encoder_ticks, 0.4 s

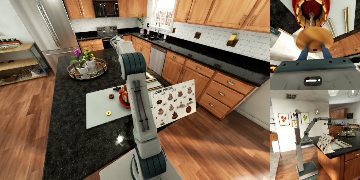R joints 14 33 2 63 -28 96 -65, 569 -221 351, -30 -39 -87, 79 -61 0, 45. Torso joints 614. Base. Head -31 41. Camera -4 107 718, 65 -39 -66, -51 -86 0
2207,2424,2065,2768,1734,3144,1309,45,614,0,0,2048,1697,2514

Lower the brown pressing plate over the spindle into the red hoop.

2183,2425,2072,2809,1736,3115,1345,35,614,0,0,2048,1697,2514
